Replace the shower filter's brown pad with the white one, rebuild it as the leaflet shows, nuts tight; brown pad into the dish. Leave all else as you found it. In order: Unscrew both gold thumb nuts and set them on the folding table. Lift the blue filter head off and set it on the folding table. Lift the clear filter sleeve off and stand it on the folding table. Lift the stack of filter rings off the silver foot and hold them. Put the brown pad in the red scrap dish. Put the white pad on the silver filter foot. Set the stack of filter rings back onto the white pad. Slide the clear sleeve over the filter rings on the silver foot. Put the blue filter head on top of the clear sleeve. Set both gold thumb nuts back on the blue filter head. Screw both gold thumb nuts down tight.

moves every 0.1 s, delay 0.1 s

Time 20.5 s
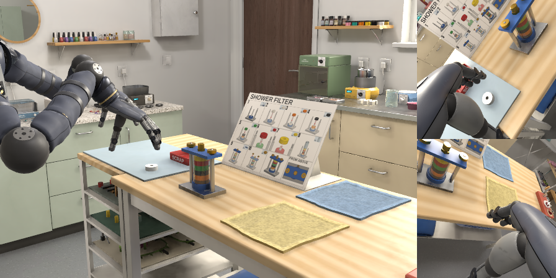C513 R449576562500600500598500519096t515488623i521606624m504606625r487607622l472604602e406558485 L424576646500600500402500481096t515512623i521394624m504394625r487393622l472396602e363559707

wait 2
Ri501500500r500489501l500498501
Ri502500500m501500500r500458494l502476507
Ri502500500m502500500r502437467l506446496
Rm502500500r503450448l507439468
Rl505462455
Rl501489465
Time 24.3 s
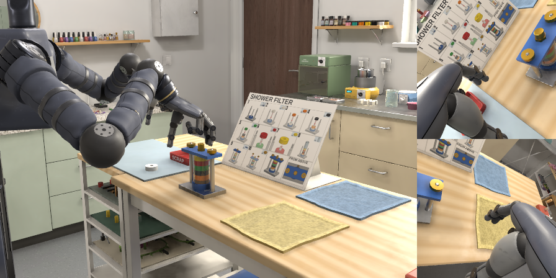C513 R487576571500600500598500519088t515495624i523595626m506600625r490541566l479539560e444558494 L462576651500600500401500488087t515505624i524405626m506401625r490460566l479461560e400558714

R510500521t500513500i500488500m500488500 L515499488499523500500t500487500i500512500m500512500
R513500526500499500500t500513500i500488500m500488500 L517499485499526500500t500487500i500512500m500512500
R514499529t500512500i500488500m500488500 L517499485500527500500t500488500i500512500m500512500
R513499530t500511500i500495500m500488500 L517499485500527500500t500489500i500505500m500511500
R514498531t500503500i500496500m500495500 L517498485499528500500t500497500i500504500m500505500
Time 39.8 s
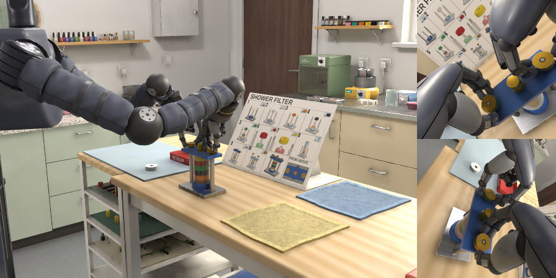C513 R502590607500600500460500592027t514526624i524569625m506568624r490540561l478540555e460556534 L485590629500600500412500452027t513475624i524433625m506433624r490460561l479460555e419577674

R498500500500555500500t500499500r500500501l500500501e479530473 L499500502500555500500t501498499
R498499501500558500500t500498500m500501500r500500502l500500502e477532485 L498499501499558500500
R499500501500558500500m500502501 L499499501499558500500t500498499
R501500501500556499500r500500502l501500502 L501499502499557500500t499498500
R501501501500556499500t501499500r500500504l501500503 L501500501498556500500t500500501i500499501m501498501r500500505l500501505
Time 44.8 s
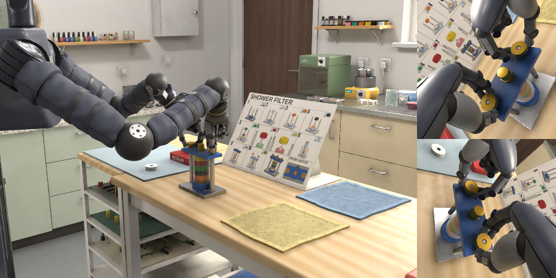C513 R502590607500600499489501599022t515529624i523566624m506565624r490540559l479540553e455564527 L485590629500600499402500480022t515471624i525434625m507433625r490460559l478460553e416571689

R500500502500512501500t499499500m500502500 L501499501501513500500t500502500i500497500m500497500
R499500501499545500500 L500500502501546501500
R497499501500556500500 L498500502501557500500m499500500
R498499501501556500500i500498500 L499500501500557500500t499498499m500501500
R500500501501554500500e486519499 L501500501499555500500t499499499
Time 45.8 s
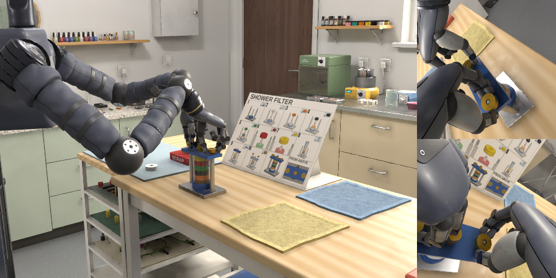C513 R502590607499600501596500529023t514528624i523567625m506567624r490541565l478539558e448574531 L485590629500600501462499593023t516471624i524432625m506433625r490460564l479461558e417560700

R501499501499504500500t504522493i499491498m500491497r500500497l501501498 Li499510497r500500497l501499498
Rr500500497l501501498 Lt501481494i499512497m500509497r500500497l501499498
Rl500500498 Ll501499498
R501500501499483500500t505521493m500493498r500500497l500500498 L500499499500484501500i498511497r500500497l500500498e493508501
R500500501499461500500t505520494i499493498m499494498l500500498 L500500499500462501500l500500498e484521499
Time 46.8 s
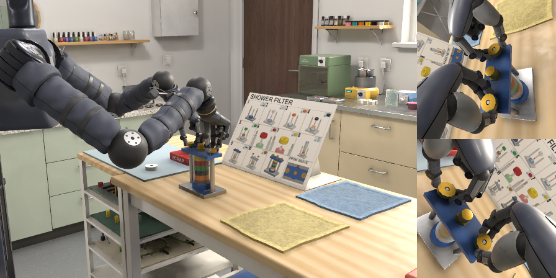C513 R502590607500600499538501593022t515529624i523566625m506565624r490541557l478541551e452568523 L485590629499600500405500531021t514470624i524434625m506435625r490459557l479459552e413569696

R500500501501442500500t500502500i500499500m500499500r500500501 L501500500501441500500t500497500i500502500m500501500
R500500501501451501500t499500500i500501500m500501500r501499501l500499501 L501499500501450499500t499501500i500499500m500499500r500500501l500500501
R500500501500492501500t500498500i500502500m500503500 L501500500501491499500t499502500i500498500m500497500
R499500501499534500500t500498500i500503500m500503500 L501500500501533500500t500502500i500497500m500496500
R498500500500554499500i500501500e478530478 L499500502500553500500i500498500m500498500e485485543
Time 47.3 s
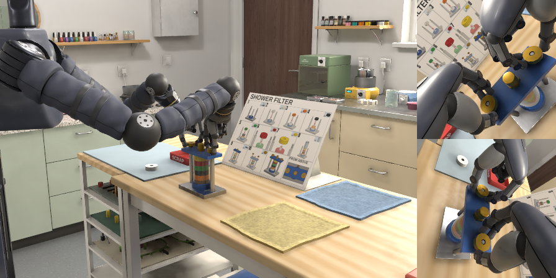C513 R502590607499600499482501598026t515526625i523568625m506567624r491541557l478541552e458559531 L485590629500600500404500474027t513474624i524433625m506433625r490459558l478459552e418575680

R498499501500558499500t500499499e476533489 L498499501500558500500
R500500501500558499500i500499500 L499499501499558500500
R501500501500556499500t500503500m501500501r499499506l501498506 L501500501499556500500t502497500i500501500r500501506l501502505
R501500500500556499500t500502500m501501501r499499509l501498507 L502500501499556500500r500501508l501502507
R501499500500556499500t501508499i500497500m500498500r499500506l501499505 L501499501499556500500t502491498i499503499m500503499r500500505l500501505
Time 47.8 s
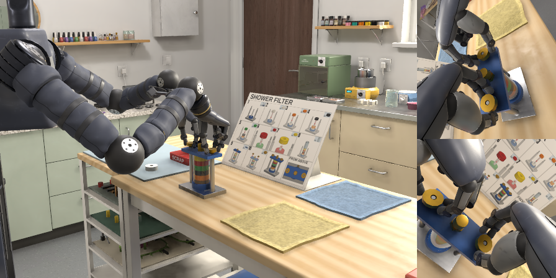C513 R502590607499600500575501566029t515525624i524568625m506568625r490540561l479539555e449572526 L485590629499600501428499569027t514473624i524432625m506431625r491460561l479460555e413566698

R500499500500532499500t502516496i499494499m500494498r500501500l500501499 L501498501498531499500t502483495i499507498m500507498r499499499l500500499
R500499500500489500500t502522493i499491497m499491496r500500497l501500497 L501499500498488499500t502477492i499510497m500510497r500500497e493509498
R501500499499457500500r500500497l501500497 L501500499500457500500r500500497
R502499498500445500500t502520494i499493498m500490497r500500497l501501498 L501500499500446500500r500500497l501499498
R502499499501443500500r500500497l500500498e511484487 L502499500500444500500t501480493m500509497l501499498e497518485
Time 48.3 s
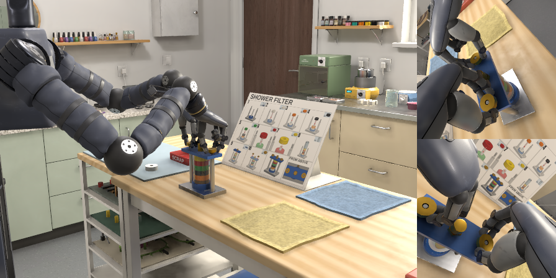C513 R501590607499600499574501567020t516530623i523564624m505566624r490540562l479539555e448573528 L484590629499600500427499568020t516470624i524435624m506433624r490460561l479461556e414565698

R503499500501443500500t499519494l500500498 L502499500500442500500i498508498r500500497l501499498
R503499500501442500500t499515496i499494499m500493498r500500498l500500499 L502499500501441500500t501485496i499506499m500507498l500500499
R502500501501440500500t499505498i500498499m500498499r500501500 L502500501501440500500t500495499i500502500m500503500r500500501
R502499501501447500500t499500500i500501500m500501500r500500501l500500501 L502500501501446499500t500501500i500499500m500499500l500500501
R502499501501488500500t499498500i500503500m500503500 L501500501501487499500t500501500i500497500m500498500
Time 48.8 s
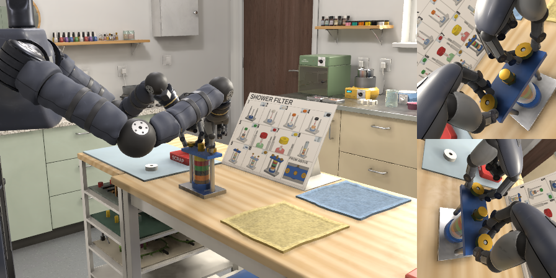C513 R501590607500600499479501598021t518529624i523564624m506566625r490540559l479540553e456563529 L485590628500600499404499471022t515471624i524435625m507433625r490460559l479460554e416574684

R501500501500532499500m500503500r500500501 L501500502501532500500t501501500m500497500
R499500501500554499500m500501500 L499500503501555500500i500499500m500499500e485485545
R499499501500558500500e481523482 L498499502500559500500t499499499i500501500
R500500501501557500500 L500499502500558500500t498498499m500501500
R500500501500556500500t498500500i501501501m500500501r500500505l500499505 L501500501499556500500t498499500i500499501r500500505l500501505
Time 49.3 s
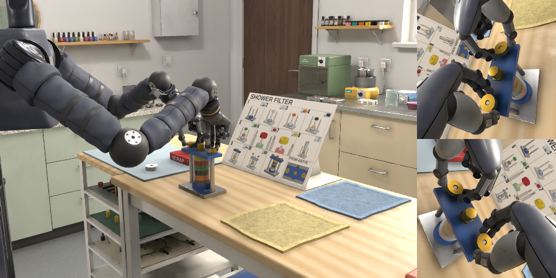C513 R502590607499600499542501591027t517526624i523567625m506568625r490540560l479540554e452567524 L485590629499600501406499534026t516473624i524433625m507431625r490460560l479460555e414571693

R500500501500556500500t498502500i500502501 L501500501499556500500t499499500
R500500501500556500500t499508498i500498499m500497499r500500503l500500503 L501500501499556500500t500490498i499503500m500504499r500500503l500501502
Rt501517495i499493498m500493497r500501498l501501498 L501499500498532500500t501482495i498508498m499508498r500499498l500500497
R500500501499489500500t503523493i499490497m500491496r500500497 L501499500499489500500t502479493i498510497m499509496r500500497l501500497e494510497
R501500500499456500500i499493498r500500497 L501500500500457500500r500500497l501499497
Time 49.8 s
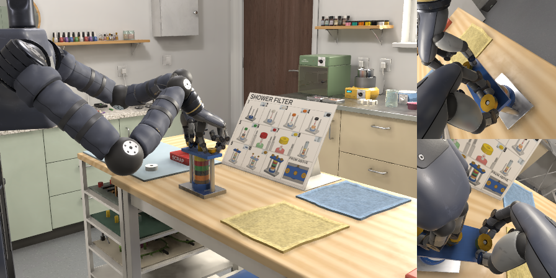C513 R502590607499600501593500536022t513528624i523565624m506566624r490540563l479540557e447575532 L485590629500600500456500590022t516470624i523434625m506433625r490459563l478461557e417562698

R500500500500445500500i499493498m500492497r500500497l500500498 L501499499500445500500t501479493i499509497m500510496r500500497l501499498
R501499501500443500500l500500498 L501499500500443499500t500480493m500510497l500499498
R501499502500442500500i499492498r500500497l500500498 L502499500500443499500r500500497l500500498
R501499501501442500500t501516496i499494499m500494499 L502499501500442499500t500484495i499506498m500507498
R501500501501441501500t500506499i500498500m500498500r500500501l500500501 L501499501501440500500t500495499i500502500m500502499r500500501l501500500
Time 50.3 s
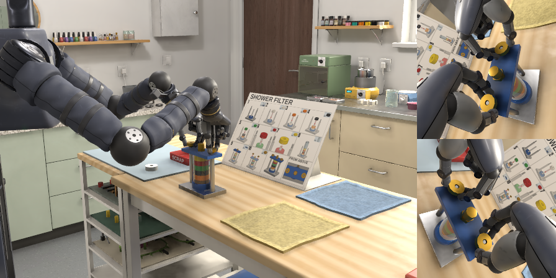C513 R502590607500600499521501598021t515529624i523566624m506565624r491540559l479540554e453566523 L485590629499600500401499513021t515470624i523435625m506434624r491459559l479460553e413571693

R500499502501447501500t499500500i500501500m500501500 L501499501501446500500t501501500i500499500m500499500l500500501
R500500502501488500500t499498500i500502500m500502500 L501499502501487500500t501502500i500498500m500498500
R499500501500533500500 L500500502501532500500t501501500l500500501
R498500500499554500500i500501500m500501500e481524473 L499500502501554500500
R498499501500556500500t500501499i500499499 L498499501500557499500m500501499
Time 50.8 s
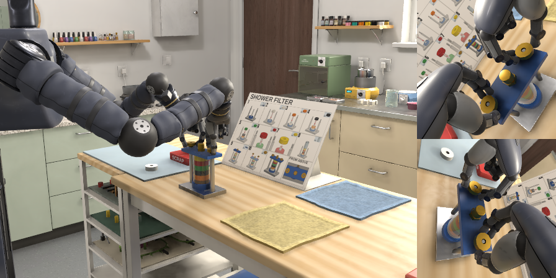C513 R502590607500600499501501600027t514526624i523568625m506567624r491540561l479540555e457562527 L485590629499600500400499492027t517474624i523433625m506431625r491459561l479460554e416575683

R499500501500556500500 L500499502499557500500
R501501500500556500500t501500500i501502501m500501501r500500502l500499502 L501500501499556500500t498500500i500498501m500499501r500500502l500501502
R501500501500556500500t501499501i501500502m500498501r499500505l500499504 L501500501499556500500t499498500i500500501m500500501r499500505l500501505
R500500501500556500500t502499501 L500500501499556500500t500489497i500504499m500504499r499500503l500500503
R500499501499536499500t501503500i500499500m500499500 L501499501498536500500t501480494i499509497m500508497r500499498l500499499
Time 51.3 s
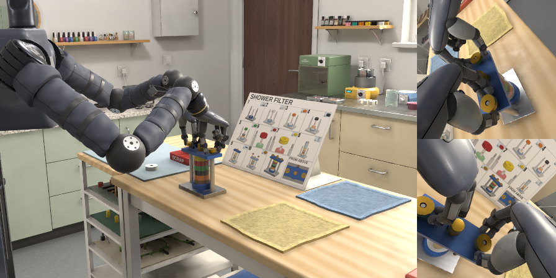C513 R502590607499600501586500552028t514525624i524568626m506567625r490540564l478539558e450571525 L485590629499600501441499581027t516473624i524431626m506431625r490460564l479461558e414565698

R500500500499493500500t501513497i499495498m500495498r500500499l501501499 L501499499499493500500t501479493i499510497m500509497r500500497l501500497e495511494
R500501499499459500500t502521494i498492497m500491496r500500497l501500497 L500499499500459500500m500509497r500500497l501499498e485523494
R500500497500445500500t502522493i499492497m499490496l501500497 L500499498500445499500i498510498r500500497l501499498
R502499498500442500500t500521493i499494498m499490496r500500497l501500497 L501499499500442499500m499510497l500500498
R503499499500443500500t498518494m500489496r500500497e512483499 L502499500500442500500r500499497l500500498
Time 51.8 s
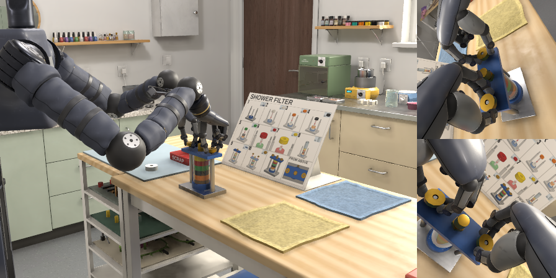C513 R501590607499600499559501581020t518530624i523563624m506566625r490540563l479539556e451569523 L484590629500600500415500553021t515470623i524434625m506432624r490459560l479459555e412570695

R503499500501444500500t497515496i499494499m500491497l500500498 L502499500500442500500t502484495i499507498m500508497
R502499500501443501500t498506499i500498500m500497499r500500501l500500501 L502499500501442500500t500494498i500503499m501502499r499500500l500499500e518509461
R502499500501443501500t499500500i500501500m500501500 L501499501501443500500t500501500i500499500m501499500r500501502l500500501
R502499501501460500500t499498500i500502500m500503500 L501499501501460499500t500502500i500498500m500498500
R502499502501483500500i500502500 L500499501501482500500t500501500m500497500
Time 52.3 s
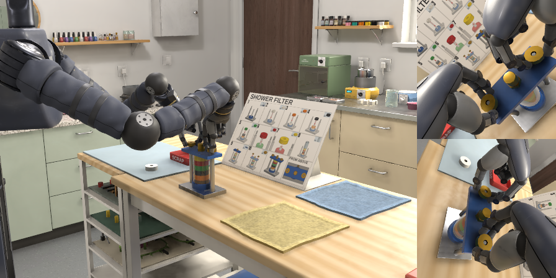C513 R502590607500600500464500593022t520528624i523565624m506566625r490540562l479539556e459559531 L485590629500600499410499456025t514472624i524433625m506432625r490459560l478459554e418576678

R500499501 L500500501m500498500
R499499500500499500500 L500500500m500501500
R500500500500501500500t498502499i500499499 L500500500500502500500
R501501501500519500500 L501500500500520500500
R500500501499541500500i500499500 L501501501500542500500t501498499
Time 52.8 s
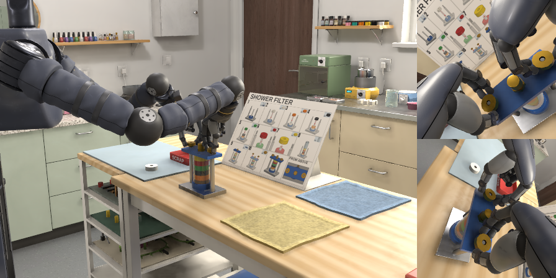C513 R502590607500600500461500592026t519526624i523566624m506568625r490540562l479539556e460557534 L485590629500600499412500453027t514474624i524432625m506431625r490459560l478460554e419577674

R498500500500554500500e479528473 L499500502500554500500e484487547
R499500500500558500500t500503499e477531484 L499499502500558500500
R500500501500558500500 L500499502499558500500
R501500501500557500500i499498499 L501499502498557500500t499498500
R501501501500556500500t498500500i500502501r500500504l500500503 L501500501498556500500t500501501r500500506l501501505
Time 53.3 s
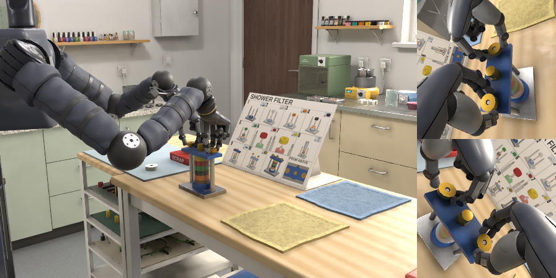C513 R502590607499600500555501583025t517527623i523566624m506568625r490540562l479539556e451569524 L485590629499600501412498548026t515473623i524431625m506432625r490459560l478460554e413570694

R500501501500556499500t499508499i500498500m500496499r500501502l500500502 L501500501498556500500t501493499i499505499m500504499r500500504l501501504
R500500500499542499500t500517496i499494499m500492497r500501499l500501499 L501499501498542499500t501484496i499509498m500508498r500499500l501500500
R500500501499500500500t502521494i499491498m500491497r500500497 L501499500499501499500t501481494i499510497m500509497r500500497e497510494
R500500501499462500500r500500497 L500499500500462500500i499510497r500500497e485523493
R500500500499445500500t504521494i499491498m500493498r500500497l501501498 L499499499500444500500t501484495i498511498m499508498r500500497l500500498
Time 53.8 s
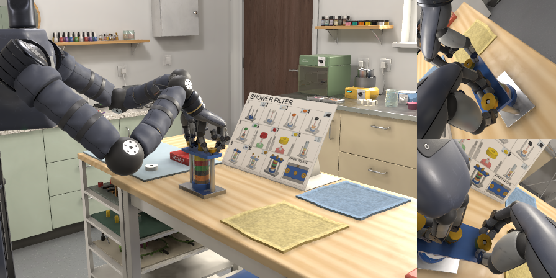C513 R502590607500600500588500547021t514528623i523565625m506564624r490540562l478540556e448574531 L485590629500600500446500584021t515470623i524434625m506434624r490459562l479460556e416565697

R500500500500441501500l501501498e511483486 L500499499500441500500t503482494i498511497m499509497l500500498
R501500501500441501500i499490497m500492498r500500497l500501498 L501499500500441500500t503481494r500500497l500500498
R501501502501441501500t501516495i499491497m500493498 L501499501500441500500t503484495i499510497m500508497
R500501501501441501500t500507498i500497499m500498499r500501500 L501499501501440499500t501494498i500503499m500502499r500499500e517510461
R500500501501445500500t499500500i500501500m500502500r500500502l500500501 L501499501501444499500t499500500i500499500m500499500r500500502l500500501
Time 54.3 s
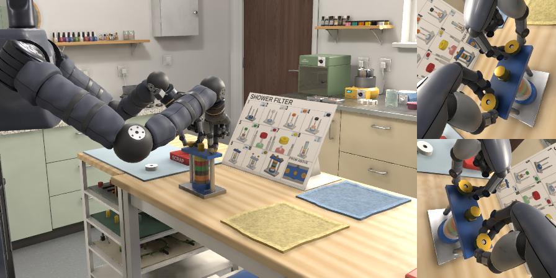C513 R502590607500600499502501600021t515528624i523565625m506564624r490541559l478541553e454565525 L485590629499600499400499494021t515471624i524434625m506435624r490459558l479460553e413575687

R500500501500484500500t500499500i500503500m500503500 L501499501501483499500t499501500i499497500m500497500
R500500501500530500500t500498500i500503500m500503500 L501500501501529500500t500501500m500496501
R498501500500553500500 L500500501500552500500m500498500
R498499500500556500500e482522480 L499498501500556500500i500499500m500499500
R499499501500556499500 L499499501499557500500
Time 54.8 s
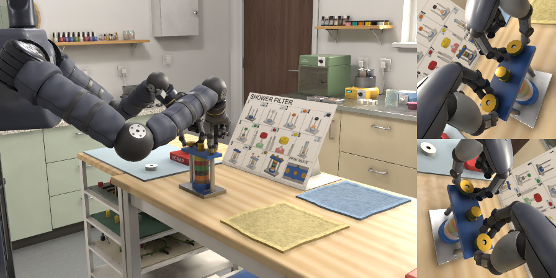C513 R502590607499600499520501598028t515525624i524569625m506567624r490541561l478541555e455564525 L485590629499600500401499511027t514474624i523432625m506432625r491459560l479460554e414575686

R501500501500556499500r500500501l500499501 L501500501499556500500r500500501l500500501
R501500500500556499500t500501500i500501500m500502501r500500505l501498505 L501500501499556500500t501500500i500499500m500499500r499500506l500501505
R501500500500556499500t501510499i500497500m500498500r500500504l501498504 L500499500499556500500t501494499i500502500m500502500r499500505e515475508
R500499500500540499500t501518495i499492498m500493498r500501500l501500500 L500499500498539500500t502486497i499506499m500506499r500500501l501500501e514477506
R500499501499499500500t502522494i499490498m500490497r500500497 L501499501498498500500t502479494i499510498m500509497r500500497l501499497
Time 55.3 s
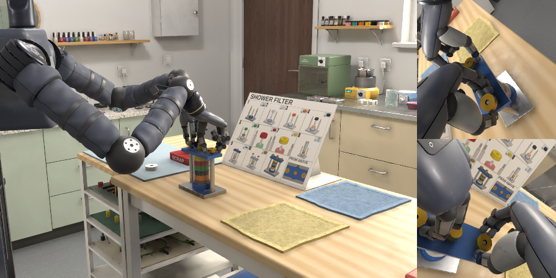C513 R502590607500600501593500537025t514527624i524568625m506567625r490540565l479539559e449573529 L485590629500600501455499589025t515472624i523432625m506432625r490460565l478461559e416564697

R501500501499464500500t503520493 L501500500499464500500m500508497
R501499500500449500500t504521493i499492498m500491497r500500497l500500498 L500499500500450500500t501480494i499509498m500510497r500500497l501500498
R501499500501447500500i499492498l500500498 L501499500500447499500i499509498r500500497l500500498
R501500501501446500500r500500497l500500498 L502500500500446500500i499510497m500511496l500500498
R501499501501445500500t501521493r500501497l500501498 L502500501500445500500i499508498r500499497l500500498
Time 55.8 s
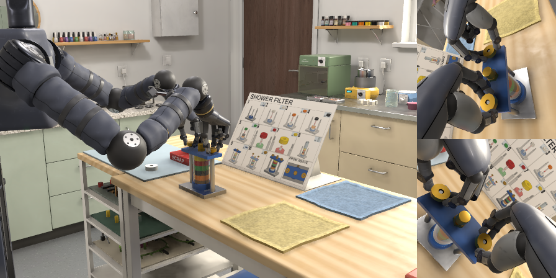C513 R502590607500600499549501587021t516529624i524566625m506565624r490541560l479540555e451569523 L485590629500600500409500541021t515470624i524435625m506434625r490460560l479460554e413565699

R500499501501444500500t500511497i499496499m500496499r500500499l500500499 L502500501501443500500t501490497i499504499m500505498r500500499l501500500
R500500501500443500500t499500500i499500500m500501500r500500502l500500501 L502500502501442500500t500499500i500499500m499500500r500500501l500500501
R500499502500463500500t500498500i500501500m500502500r500500502 L501500502501463500500t500501500i500498500m500498500
R500500502500507500500t500498500i500502500m500502500 L500500502501507500500t500501500i500496500m500496500l500500501
R500500501500543500500m500502500e485520476 L500500501501543501500m500497500
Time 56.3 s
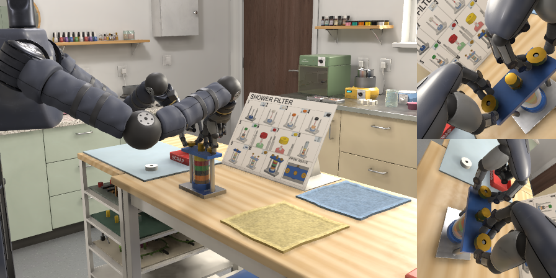C513 R502590607500600500471500596025t516526624i524567625m506566624r491541560l478540555e459558531 L485590629500600499407500463026t514474624i524434625m506433625r490459560l478460554e419573682

R498500500500556500500i500501500m500501500e477531480 L499500501501557501500i500499500m500499500
R498500500500558500500i500499500e478530492 L499500501500558500500
R500500501500557500500i500499500 L500500502499557500500
R501500501500555499500t500502500i500499500m501499501r499499506l500499505 L501500501499555500500t500498500i500502501m500502501r500500506l500501505
R500500501500553499500t500503499m501500500 L501500501499554500500t500497499i499500500m500501500
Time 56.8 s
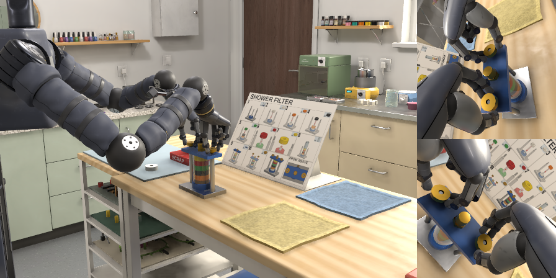C513 R502590607499600500564501577027t515526624i524567625m506568624r491541560l478540555e450570525 L485590629499600501418499557027t515474624i524432625m506431625r490459560l479460555e414565699

R500500500500553499500t501513497i499496499m500496499r500500502l501499502 L500499500499553500500t501489498i499504499m500504499r500500503l500500502
R500499501499527499500t502521494i499492498m500492497r500500497l501500497 L500498500498527500500t502480495i499509498m500508497r500500497l501499498
R500499501499485499500t502521494i499492498m500492497r500500497l501500497 L500499500499486500500t502479493i499512497m499510496r500500497e493510499
R501499500499457500500t504521493i499493498m500491497r500500497l501500497 L500499500500457500500t501481494i499510498m499509497r500500497l501499497
R501499499500448500500t503521493r500500497l501500498 L500499499500448500500t501486496i499509498m500507498r500500497
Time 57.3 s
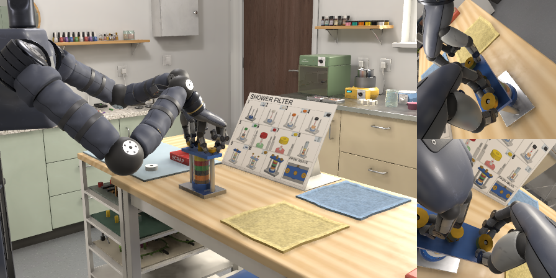C513 R501590607499600499586501551021t515529624i523564624m506566624r490540562l479539556e448574530 L485590630499600501442499581021t515469624i524432625m506434624r490460563l479460557e416561699

R501499500501446500500l500500498 L501499499500446499500t502485495i498510497m500507498l500500498
R502499501501444500500t501520494i499493498r500501497l500500498 L501500500500444499500r500500497l500500498
R502499501501442500500t500516496i499494499m500493498r500500498e516481511 L501500500500442500500t502487496i499507498m500505498
R501499501501440500500t500507498i500498499m500498499r499500500l501500500 L501499500500441500500t501495499i500502500m500501500r500499500l501500500
R501499501501444500500t499500500i500501500m500501500r500500502l500500501 L502499501501445500500t501500500i500499500m500499500r500500502l500500501
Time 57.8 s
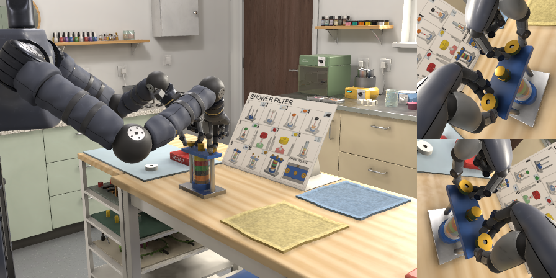C513 R502590607500600499502501600021t517529624i523565625m506565624r490540559l479539553e454565526 L485590629499600499400499493021t514470624i524433625m506434625r490460559l479460553e415570692

R501499501501483500500t499498500i500502500m500502500 L501499501501483500500t500501500i500497500m500497500
R500500502500529500500m500502500 L501500500501529500500t501502500i500495500m500496500l500500501
R499500500500553500500i500501500 L500500501501553500500i500498500m500498500
R499499501500556500500t500501499 L499500501501557500500
R500500501501555500500 L499500501500556500500t500499499
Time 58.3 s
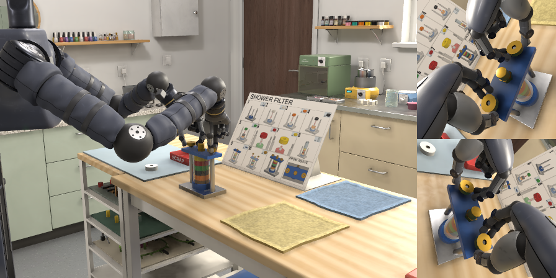C513 R502590607500600499520501598027t515526624i523567625m506568624r490540560l478540554e454565526 L485590629500600500401500510029t514474624i524429625m506431625r491460561l479460555e416571690

R500501501500554500500i500499500e487518504 L501500501499555500500
R500500500500553500500t500499501i500503501m500501501r500500506l500500505 L501499501499555500500t501498500i500504500m501503501r500500505l500501505e504477516
R500499501499553499500t500505500i500500501m500499500r500500505 L501500502499554500500
R500500501499549499500t501514497i500495499m500494498r500501501l501500501 L501499501499549500500t501501500i499500500m500499500
R500500501499530500500t502522493i499490497m500490496r500500497l501501497 L500499500498530500500t501492498i499502499m500503498r499500500l500500499
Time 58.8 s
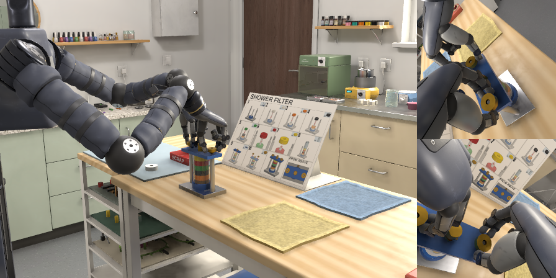C513 R502589607500600500592500538027t515526624i523568625m506568625r490540565l478539559e449573529 L485590629500600501454499589025t515473624i524433625m507433626r491460565l479461559e416560700

R501500500499511500500l501501497 L500499500499511500500t501484496i499507498m499507497r500500497l501500497
Rt503521493i499493498m499490497r500500497l500500498 Lt502478493i499511497m499510496r500500497
Rr500500497l500500498 Lt502481494r500500497l501499497
R501500499499495500500l500500498 L500500499500495500500t502481494i499511497m500510497r500500497
R501500499499475500500r500500497l500501498 L500500499500475500500l500500498e488517499
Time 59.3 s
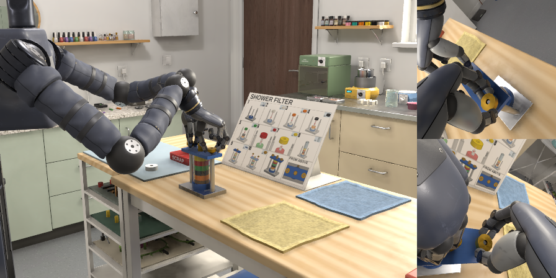C513 R502589608500600500598500522021t515529624i523564624m506565624r491540560l479540554e448575534 L485590629500600500469500595021t515470623i523433625m505434624r490460562l479460556e419559698

R501501500499455501500t501521493l500501498 L500500500500455500500r500500497l500500498e481530494
R501500499500445501500 L500500500500446500500l500500498
R501500499501444501500t499519494m500492498r499501499l500501498 L500500500500444500500
R501501500501444500500 L501500500500444500500t503483495i498509498m500508497r500499498l500499498e500519479
R502500500500444500500t499518495i499494499m500493498r499501499 L501500500500444500500t503484495m500507497
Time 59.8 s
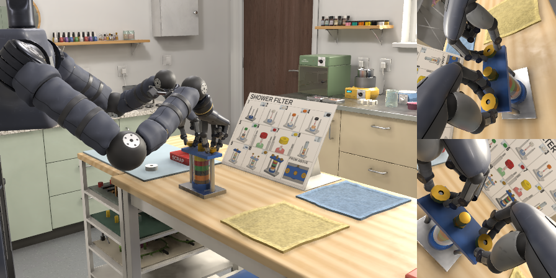C513 R501589607500600499549501587020t517529624i523564624m505565624r490541557l478542551e451569523 L485590629499600500409500541021t515470624i524434625m506435625r490460559l479460553e412569696

R502501500500442500500t499509498i500497500m500496499 L501500500501443500500t501491498i499504499m500504499r500500499e516511465
R502501501501440501500t500501500i500500499m500500499r501499501l500500501 L502500501501441500500t499500500i501500500m499500500r500501501l500501501
R502500501t500499500i500501500m500502500r501499501 L502500501t499501500i501499500m500498500
R501501501501510500500t499498500i500503500m500503500 L501501500501510500500t500501500i500497500m500497500
R500501501500544500500t498499499e484522477 L500501501501545500500
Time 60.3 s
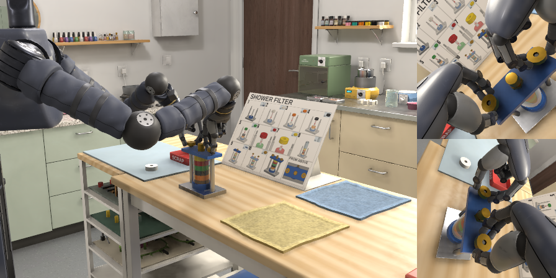C513 R502589607500600500473500596024t518527624i524566625m505566624r491540558l478542552e459558531 L485590629500600499407500464025t513474624i524433625m506434625r491460558l478460553e418575679

R498500501500556500500e477531484 L499500501501557500500i500499500
R499499501500557500500 L499499501500558500500t501499499i500501500m500499500
R500500501500556500500i500499500e484522503 L500499501499557500500t500500499
R501500500500556500500t499498501i500498501m501498501r499500508l501497508 L501500501499557500500t501498500i500503500m500503500r499500508l501501507
R500500500500556500500t499502500i500501500m501500500l501497507 L501500501499557500500t501495500i499501500m500502500r499500507l501501506e511478510
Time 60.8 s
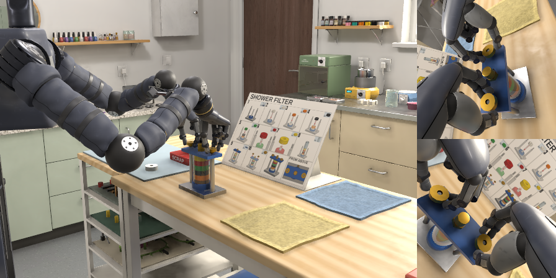C513 R502590607500600500566500575027t516525624i524567625m505568625r491540558l478542552e450571525 L485590629499600501419499559027t515473623i524432625m506432625r491460559l478460553e413568696

R500500501500551500500t500511498i499497499m500496499r500501504l501499504 L501499501499551500500t501487497i499505498m500505498r500499503l500500503
R499500501499515500500t499502500i500499500m500499500r500500502l500500502 L500498501499515499500t502480494i498509498m500509497r500500497l500499498e503500496
R499500501499473500500t501504499m500498500r500500501l500500501 L500499500499473499500t500481493i499510497m500509496r500500497l501500497e488515498
R500500499499450500500t502512497i500495499m500495498r500500499l500500499 L500499499500450500500t500481494m500510497r500500497l501499498
R500501499499444501500t502521494i499491497m500491496r500500497l501500497 L501499499500445500500t500483495r500500497l501499498
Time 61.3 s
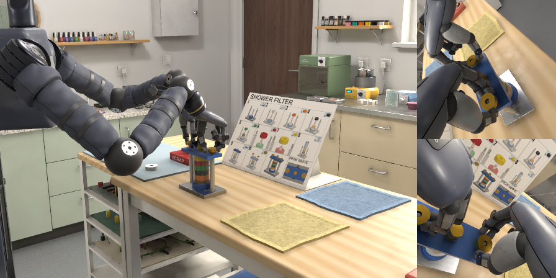C513 R502589608500600500582500557024t515526624i524565625m506566625r490540566l479539559e447574530 L485590629500600500435499576021t516469623i524434625m506433625r490460562l479461556e414565698

R501500499500443501500m500490496 L501499500500444500500t501481494l500500498
R502500500501442501500t499519494i499491497m500489496r500500497l501501497e516481504 L502499501500443500500m499510496r500499497l500500498
R502500500501441501500i499492498r500500497 L502499501500441500500l500500498
R501500500501439500500t497519494l500500498 L502499501501439499500r500499498l500499498
R501499501501449500500r500500497l500500498 L501499501501450500500
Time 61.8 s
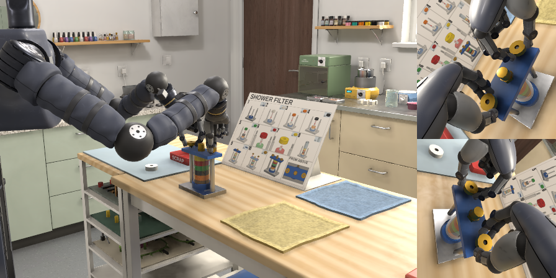C513 R502590607500600499492501600020t518529623i524563624m506565624r490540561l479540555e455565527 L485590629500600499402499482021t516470624i524434624m506434625r490459558l479460553e415573687

R501499501501472501500 L501500501501473500500i499508498r500499498l500499499
Rt497519494r500501497l500501498 L501500502
R500498501 L501498502
R500497501 Lt500480493r499498499l500499499
Rt498519494r499501499l500501499
